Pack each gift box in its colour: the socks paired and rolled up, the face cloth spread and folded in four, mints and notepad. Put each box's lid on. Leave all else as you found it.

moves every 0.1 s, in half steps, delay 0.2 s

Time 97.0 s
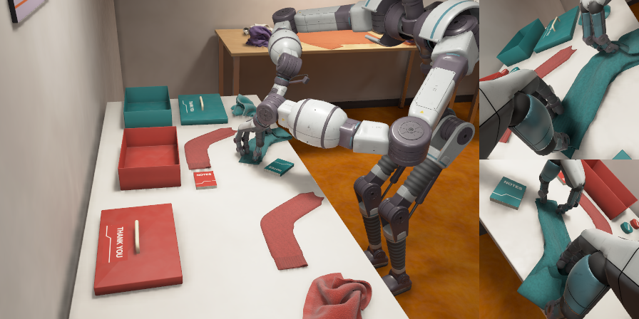C528 R542680673517598512420521444067t521513653i529600654m505602654e559601796 L516688622499600501566501425038t519472654i530415655m506414655e629636543

R511490509482500526500e532508539 L527470489t503498500
R513490509482500526500e532506539 L552474477500502500500m500499500
R513490507482500526500i500501500 L563476466i500499500
R510492503482500524500 L565478466500502498500m500499500
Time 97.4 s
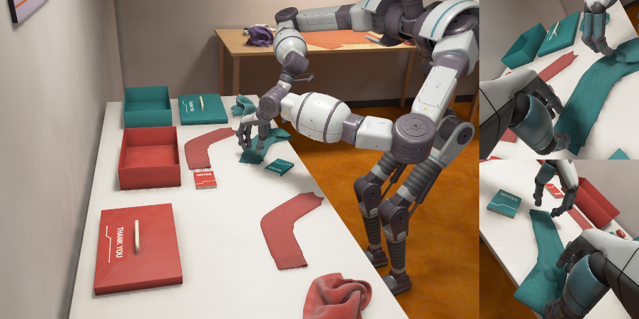C528 R542677674502600502418503443068t521513653i530601654m505602654e562601801 L519681620499600501566501424037t521471654i530414655m506414655e630632541

R506496501489500513500 L563480468500504498500t500501500i500499500m500499500
R500500502496500504500 L561478468500504498500
L561478468i500499500m500498500
L558480471500502498500t500501500i500499500
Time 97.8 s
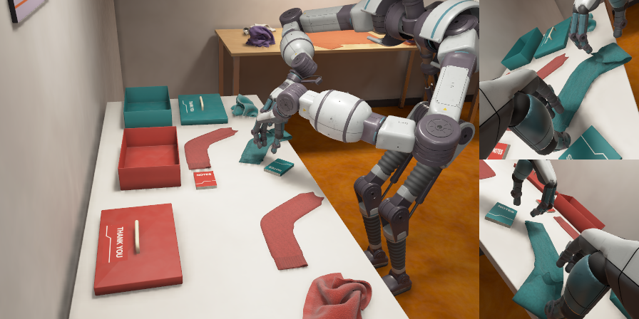C528 R543675674489599492419486443068t521513653i530602654m505602654e569603808 L533675613499600500564501423039t521471654i530413655m506413655e642629532

L536488481
hold
hold
hold
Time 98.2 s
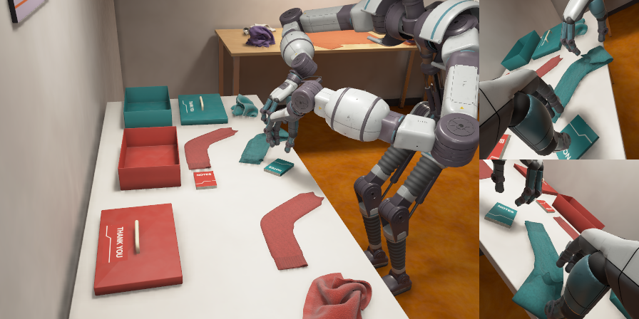C528 R543675674488599492419486443069t521513653i530602654m505602654e569603808 L543672608499600500563501422041t521472654i530412655m506411655e652625525

R500500500
hold
R502498500
R502498500 L502500498
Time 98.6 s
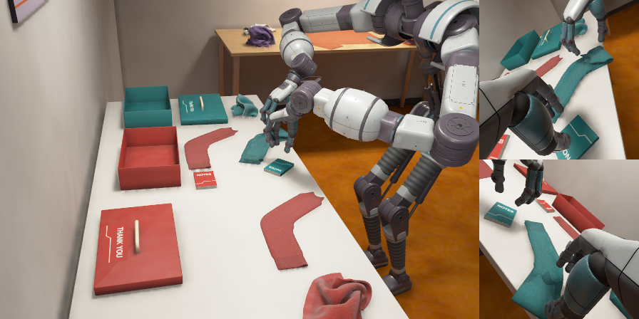C528 R543675674489599492419486443069t521513653i530602654m505602654e569603808 L543672608500600500563501422041t521472654i530412655m506411655e652625526

hold
L500500500
hold
hold
R502504498500502500500t500497500i500503500m500504500
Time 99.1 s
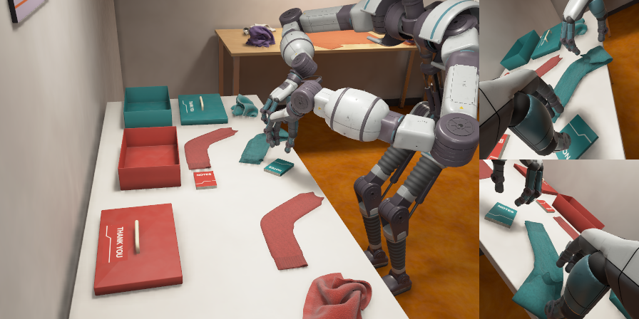C528 R543675674489599492419486443069t521513653i530602654m505602654e569603808 L543672608500600500563501422041t521472654i530412655m506411655e652625525

R502508496498504500500t500499500i500502500m500502500
R502510496498504500500t500496500i500505500m500505500
R502508496500504502500t501499500i500501500m501501500
R502508498500504502500t501496500i500504500m501504500
R502510498500506500500t500499500i500501500m500501500
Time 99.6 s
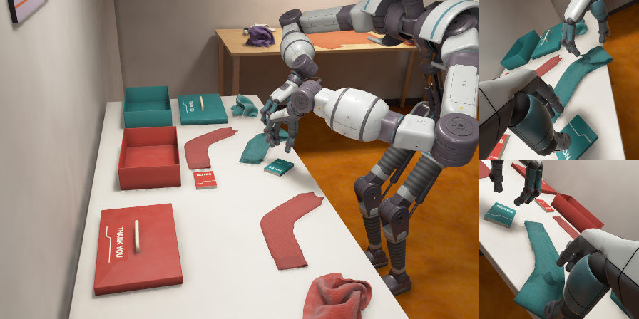C528 R544676674488599492418486445073t521512653i530605655m505605654e568605807 L543672608500600500563501422041t521472654i530412655m506411655e652625525

R502510498500506500500t500496500i500504500m500504500
R502508496500504502500t500499500i500501500m500501500
R502508496500504502500t500496500i500503500m500503500
R502510496500504500500t500499500i500501500m500501500
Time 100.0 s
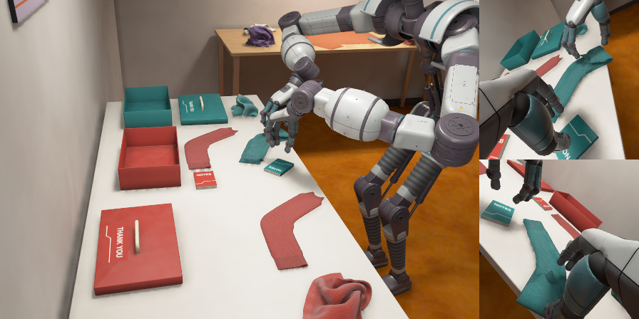C528 R544678673487599492416485448079t521509653i530608655m506608654e568607805 L543672608500600500563501422041t521472654i530412655m506411655e652625525

R502510498500504500500t500496500i500504500m500504500
R502508498498504502500t500499500i500501500m500501500
R500510498t500496500i500503500m500504500
R500514498t500499500i500501500m500501500e495504494
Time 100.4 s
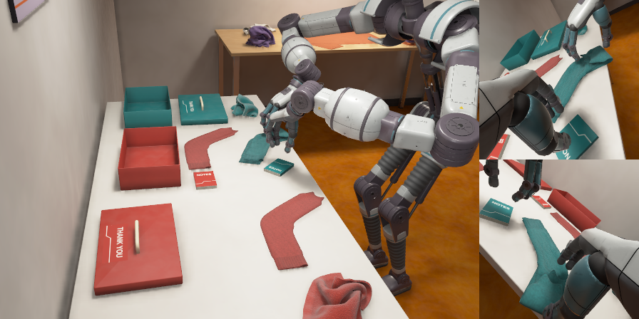C528 R544680672487599493414485451084t521506653i530610655m506611654e567609804 L543672608500600500563501422041t521472654i530412655m506411655e652625525

R500516500t500496500i500504500m500504500e496504496 Le498494498
R498516500500500502500t500499500i500501500m500501500e500506498
R498514500498500502500t500496500i500504500m500503500
R502516500t500499500i500501500m500501500
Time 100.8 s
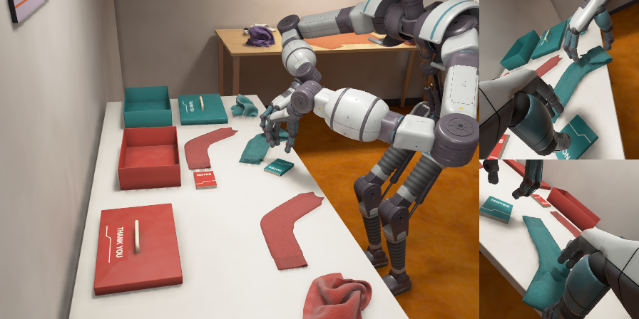C528 R544683672486599492414484452090t521503653i530613655m506613654e567611803 L543672608500600500563500422041t521472654i530412655m506411655e652625525

R502516500t500496500i500504500m500504500
R500516498500500502500t500499500i500501500m500501500
R500510500498500504500t500498500m500501500
R504504502t500502500i500499500m500498500
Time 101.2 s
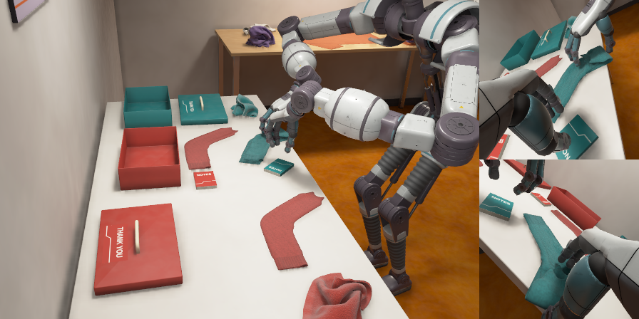C528 R544686672485598491414482452096t521500653i530616655m506616654e567612803 L543672608500600500563501422041t521472654i530412655m506411655e652625525

R506500503498502502500t500503500m500499500
R506500503498502502500t500507501i500497500m500498500
R504500504498500504500t500503500m500497500
R504500504t500503500i500496500m500495500
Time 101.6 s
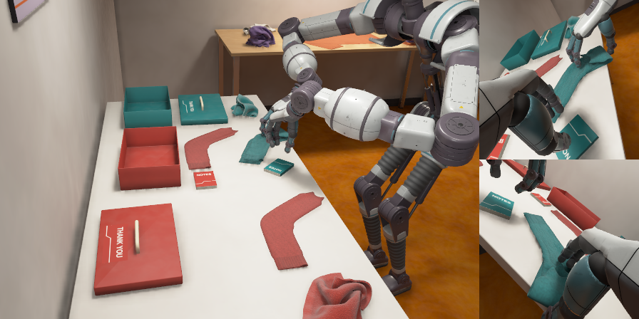C528 R545688672483598490414480453096t521500653i530617655m506616654e568614803 L543672608500600500563501422041t521472654i530412655m506411655e652625525

R506500503498500502500t500499500i499500500m500499500
R506500503498500504500t500504500i500497500m500499500
R506500503498500504500t500501500i500499500m500499500
R504500504498500502500t500504500i500496500m500495500
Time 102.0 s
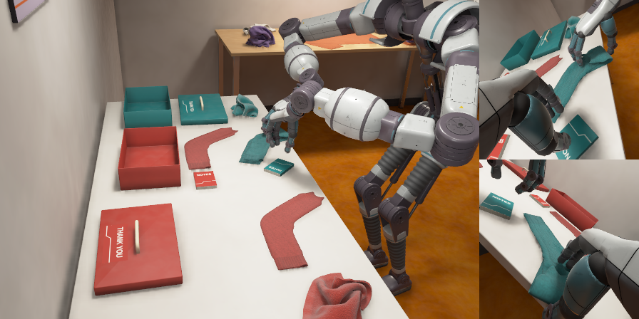C528 R546688673480597489415478453088t521504653i530613655m506612654e569615804 L543672608500600500563501422041t521472654i530412655m506411655e652625525

R504500504498500502500t500505500i500496500m500495500
R504500502498500502500i500495500m500495500
R504502502498500502500t500504500i500496500m500495500
R506502503498500504500t500504500i500495500m500495500
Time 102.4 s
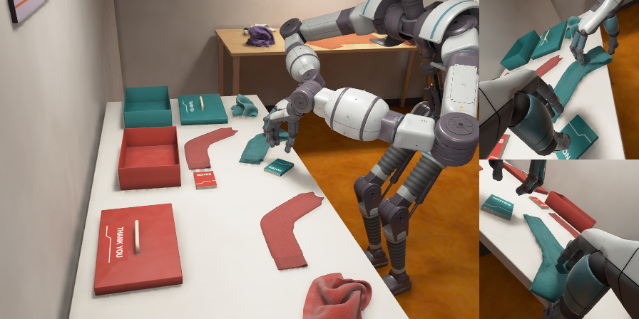C528 R547688674478597488415475453082t521508653i530610655m506609654e570615805 L543672608500600500563501422041t521472654i530412655m506411655e652625525

R506500503498500504500t500504500i500495500m500495500
R506500503498500502500t500504500i500495500m500495500
R506500501498500502500t500504500i500495500m500495500
R506500501498500502500t500504500i500495500m500495500
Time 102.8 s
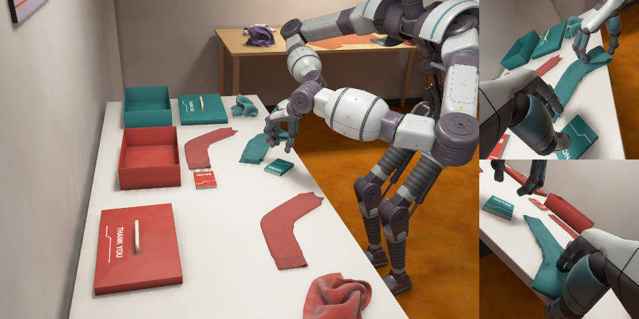C528 R548688674476596487416472453070t521513653i530604655m506603654e572616806 L543672608500600500563501422041t521472654i530412655m506411655e652625525

R504500504498500504500t500504500i500495500m500496500
R504500504498500504500t500504500i500495500m500496500
R506502503498500502500t500504500i500495500m500496500
R506502503498500502500t500504500i500495500m500495500
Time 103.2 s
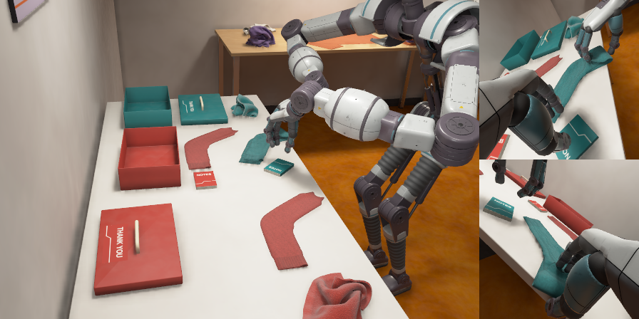C528 R549688675474595486417470454060t521517653i530598655m506597654e573617807 L543672608500600500563501422041t521472654i530412655m506411655e652625525

R504500504498500502500t500504500i500496500
R504500502498500502500t500504500
Ri500497500e498496500
Rt500501500i500499500
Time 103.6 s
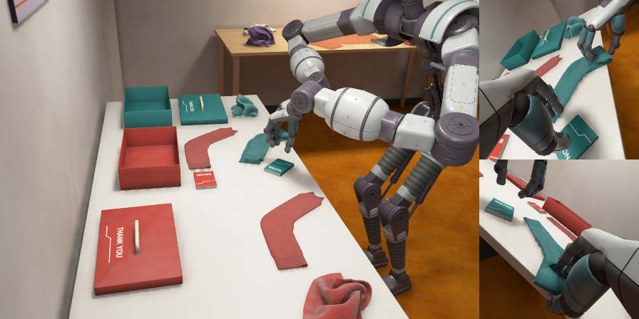C528 R550688675472595484417468454050t521522653i530592655m506592654e574617808 L543672608500600500563501422041t521472654i530412655m506411655e652625525

Rt500501500
Ri500501500
hold
hold
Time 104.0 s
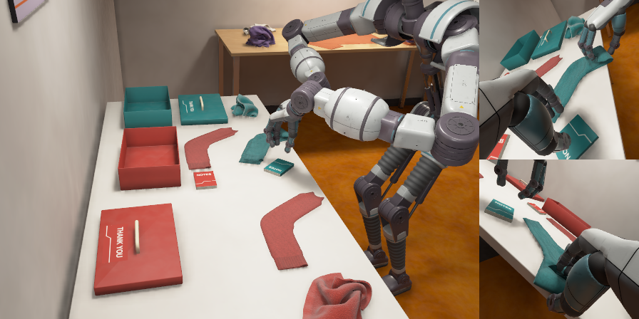C528 R550688675471594484417467454046t521525653i530591655m506591654e574617808 L543672608500600500563501422041t521472654i530412655m506411655e652625525

R500500502
R498500502
hold
hold
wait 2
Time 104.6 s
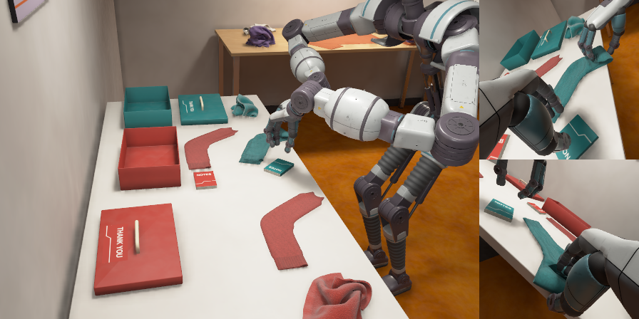C528 R550688676471594484417467454046t521525653i530591655m506591654e574617808 L543672608500600500563501422041t521472654i530412655m506411655e652625525

R502502502498500504500t500501500i500499500
R504502502t500504500i500497500m500499500
R506502501496500504500t500501500i500498500
R504500502497500506500t500504500i500496500m500495500
R506502503497500506500t500504500i500496500
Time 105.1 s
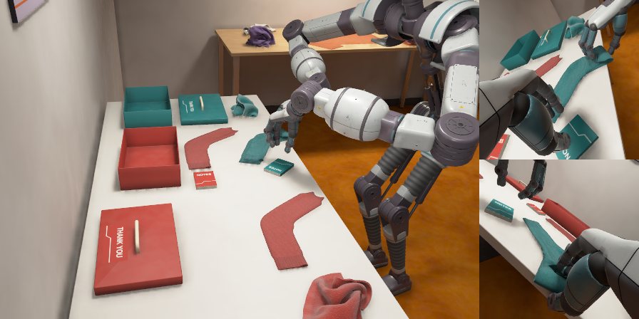C528 R551688676469594483418465455043t522527653i530589655m506591654e575617808 L543672608500600500563501422041t521472654i530412655m506411655e652625525

R506502503496500504500i500494500m500495500
R504502504498500504500t500504500m500495500
R504500502499500506500t500502500m500499500
R506502501497500506500t500506499i500496499m500498500
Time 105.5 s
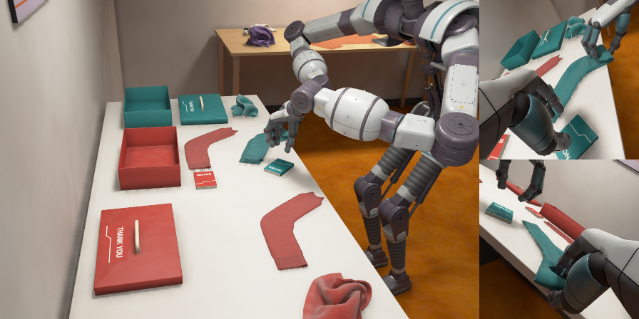C528 R552688676466592481420461456034t522530653i529584655m506586654e576619810 L543672608500600500563501422041t521472654i530412655m506411655e652625525

R506502503496500504500t500502500i500496500m500497500
R504502504496500504500t500504500i500496500m500495500
R504502502497500506500t500503500i500496500m500495500
R504502502t500504500i500496500m500495500
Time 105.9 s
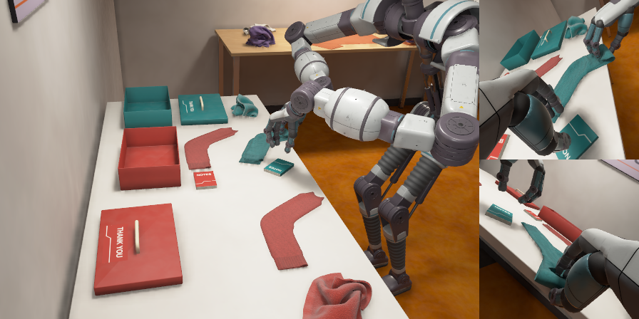C528 R553688677462590479421457456027t522534653i529580655m506582655e578620810 L543672608500600500563501422041t521472654i530412655m506411655e652625525

R504500504498500504500t499504500i500495500m500495500
R504500504497500506500t499504500m500495500
R506502501497500506500t500505500
Rt500503499i500497499m500498499
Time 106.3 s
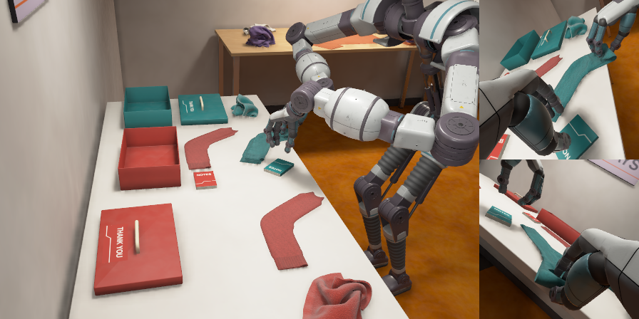C528 R553688678458588477423453457018t522538653i529576655m506577655e579621811 L543672608500600500563501422041t521472654i530412655m506411655e652625525

Rt501507498i500494498m500497498
Rt500501500i500498500m500499500
Rt500503500i500497500m500498500
Rt499499500i500499500m500499500
Rt500503500m500498500
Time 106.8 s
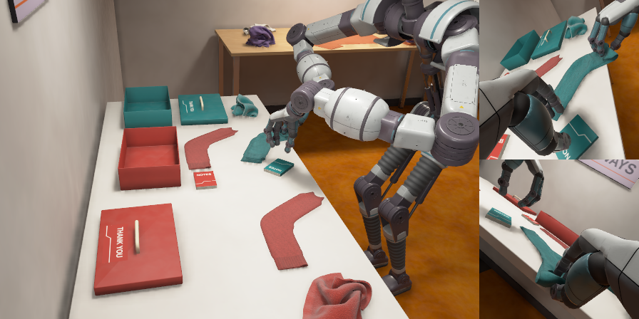C528 R554689678457587476424451458012t522541653i529573655m506574655e580622811 L543672608500600500563501422041t521472654i530412655m506411655e652625525

Rt500504499i500496499m500498499
Rt500502500i500498500m500499500
Rt500504500i500497500m500497500
Rt500504499i500497499m500498499
Rt500502500m500498500
Rt500503499i500497499m500498499
Rt500507498i500494498m500497499
Rt500503500i500498500m500498500
Rt500504499i500497499m500498499
Rt500509497i500494498m500497498
Rt500503499i500498499m500498499
Rt500506499i500496499m500497499
Rt500510498i500493498m500496499
Rt501514496i500490497m500495498
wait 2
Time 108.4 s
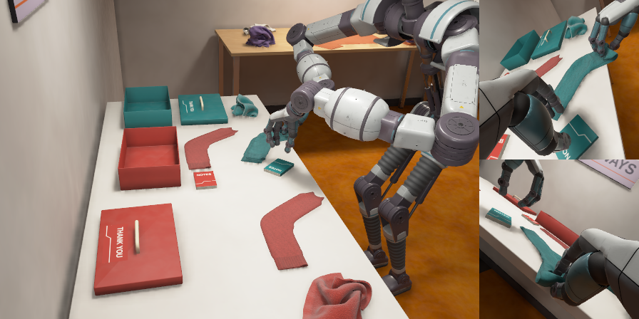C528 R554689678457587476424451458007t522545654i530572655m506572655e580622811 L543672608500600500563501422041t521472654i530412655m506411655e652625525

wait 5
R498500500500500498500
R496496498505500489500
R492492497510500481500e477474492
R489490495514500477500
R489488495514500477500
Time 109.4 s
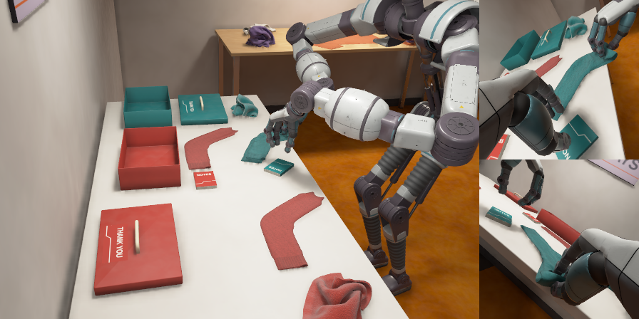C528 R554688677461590478422455457007t522545653i530572655m505572655e579621811 L543672608500600500563501422041t521472654i530412655m506411655e652625525

R491488495514500475500
R489488495516500474500
R488490495518500472500
R483492493517500470500e461466473
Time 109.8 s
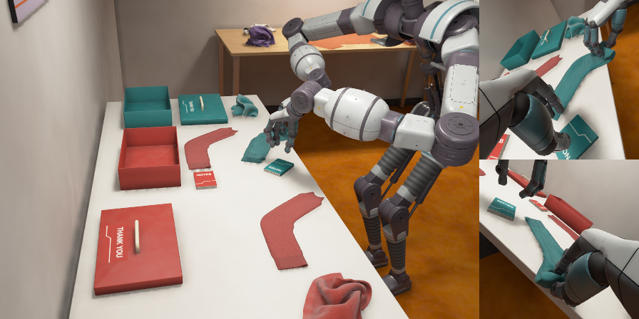C528 R552686677478597488415475453006t522545653i530571655m505572655e574615809 L543672608500600500563501422041t521472654i530412655m506411655e652625525

R483492492517500468500
R483492490519500466500
R485492491519500466500
R485494491519500466500
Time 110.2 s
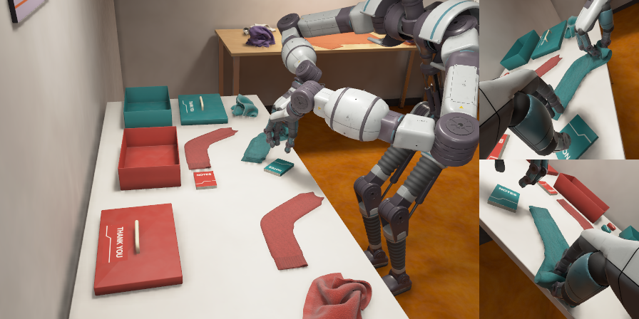C528 R550685676500600500413500452006t522545653i530571655m505571654e566609803 L543672608500600500563500422041t521472654i530412655m506411655e652625525

R485498491517500468500
R485500491515500470500e468482459
R485502493516500472500e470484457
R485502493518500472500
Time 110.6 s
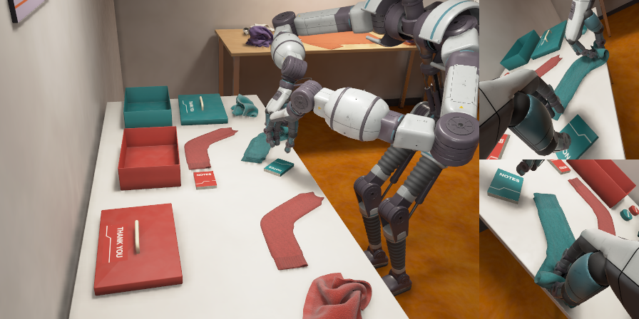C528 R548684674524596513416527453006t522545653i530571655m505571654e559605795 L543672608500600500563500422041t521472654i530412655m506411655e652625525

R487504491518500472500
R485506491516500472500
R485504491516500472500
R487504493516500472500
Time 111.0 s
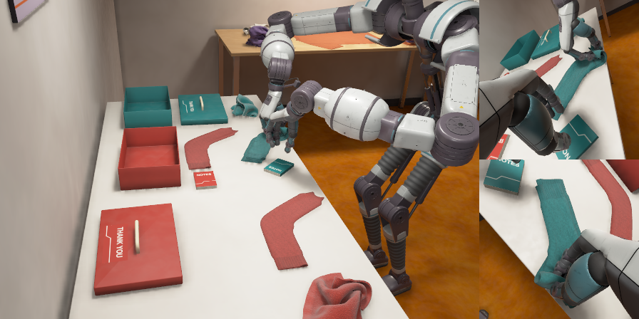C528 R546684673543587525424550458006t522544653i530571655m505571654e553603786 L543672608500600500563500422041t521472654i530412655m506411655e652625525

R491502495508500483500
hold
hold
hold
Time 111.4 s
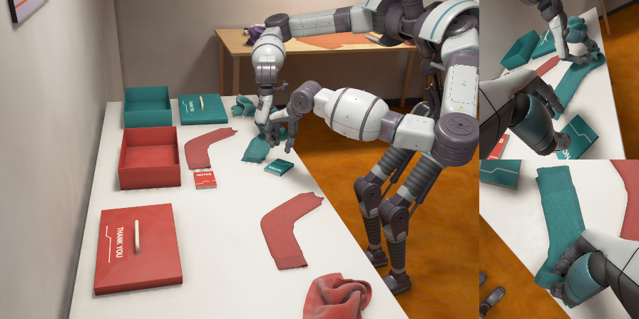C528 R544684672556576531433564462006t522544653i530571655m506571654e549604777 L543672608500600500563501422041t521472654i530412655m506411655e652625525

hold
R496500498
R489500495502500500500
R487500493
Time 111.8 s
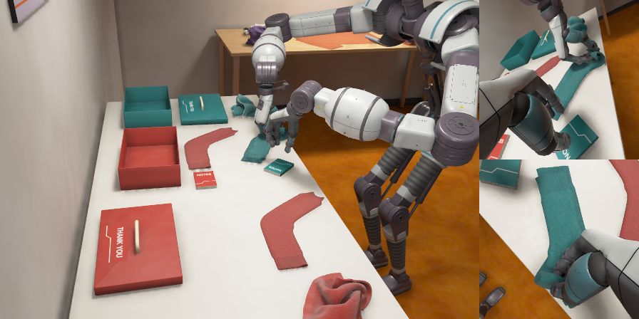C528 R544684672556577531433564462006t522544653i530571655m506571654e549604777 L543672608500600500563501422041t521472654i530412655m506411655e652625525

R489500493500500500500i499492497e495494490
R491498495498500502500t501510497i499494498
R494498497498500504500t500504499i499499499m501500500
R496498498498500504500t500500499i500502500m500502500
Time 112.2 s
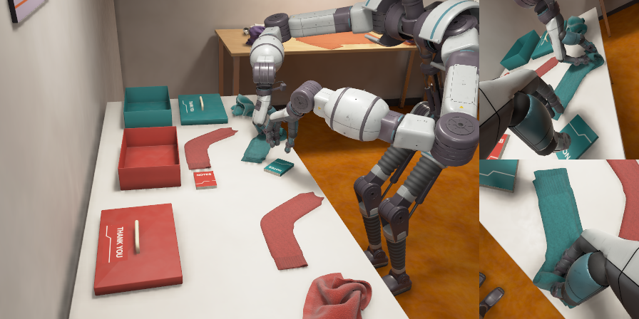C528 R541684671556577531433564463006t522544653i530570655m506571654e548603775 L543672608500600500563501422041t521472654i530412655m506411655e652625525

R496498498498500504500
R496498498496500504500t500498500i500503500m500504500
R496498498m500502500
R496498498498500504500t500496500i500505500m500505500
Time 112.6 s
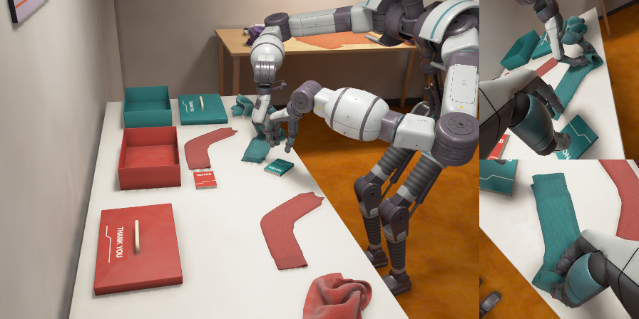C528 R540684670553579530431561461011t521542653i530574655m506574654e548603776 L543672608500600500563501422041t521472654i530412655m506411655e652624525

R496498496497500506500i500502500m500501500
R496498496495500509500t500496500i500503500m500503500
R496498498491500513500t500499500i500501500m500501500
R496498498492500517500t500498500i500502500m500503500
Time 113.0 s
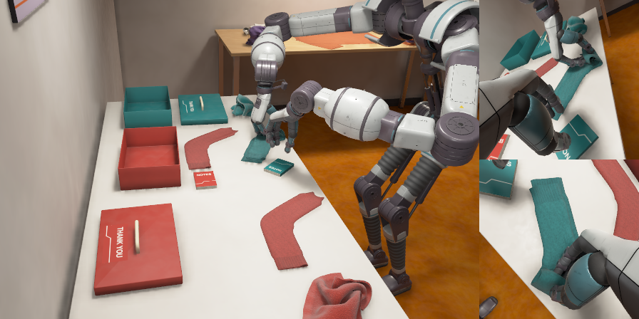C528 R539683669550582528429558460018t521539653i530577655m506577654e548602777 L543672608500600500563501422041t521472654i530412655m506411655e652624525

R498498498492500517500t500499500i500501500m500501500
R496500498492500517500t500497500i500503500m500503500
R496500496490500517500t500499500i500501500m500501500
R496500496489500515500t500497500i500503500m500503500
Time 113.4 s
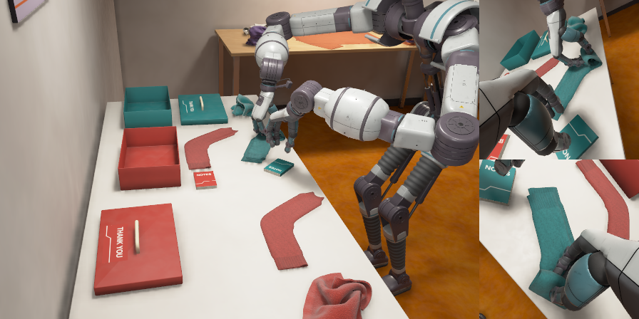C528 R538683669540589523423546457022t521537653i530579655m506579654e550603780 L543672608500600500563501422041t521472654i530412655m506411655e652624525

R496500498489500515500t500499500i500501500m500501500
R496500498492500517500t500496500i500503500m500503500e508496517
R498500498492500517500t500499500i500501500m500501500
R498498498490500517500t500497500i500502500m500503500
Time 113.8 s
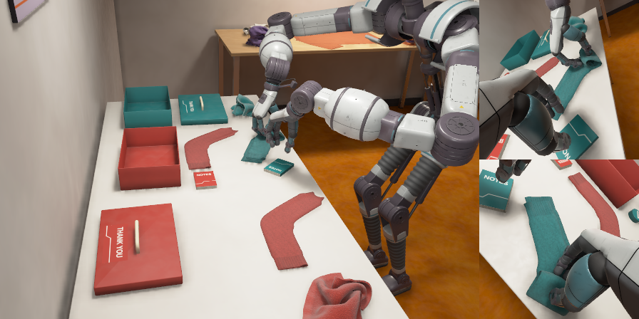C528 R536683668529594516418533454027t521534653i530582655m506582654e552603785 L543672608500600500563501422041t521472654i530412655m506411655e652624525

R498500500490500517500t501499500m500501500
R500500500490500519500t501498500i500502500m500502500
R500498498490500519500
R500498498490500517500t500499500
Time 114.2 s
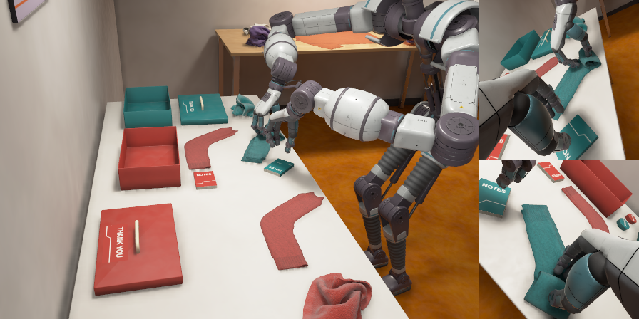C528 R535683667517598509414519452032t521532653i530584655m506584654e555604789 L543672608500600500563501422041t521472654i530412655m506411655e652625525

R500498500490500517500t500499500i500501500m500501500
R504490504490500517500t500496500i500504500m500504500
R509482505491500515500t500499500i500501500m500501500
R509478505493500515500t500496500i500504500m500504500
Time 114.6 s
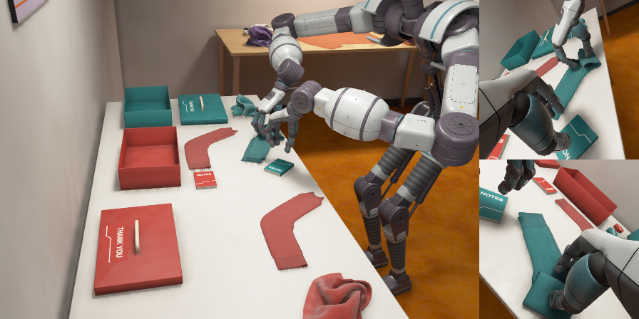C528 R535683667503600502413504451035t522531653i530585655m506586654e558606793 L543672608500600500563501422041t521472654i530412655m506411655e652625525

R511478505493500515500t500499500i500501500m500501500
R511478505491500513500t500495500i500504500m500504500e514498519
R509480505491500513500t500493500i500506500m500506500e512496517
R506488503t500493500i500507500m500507500
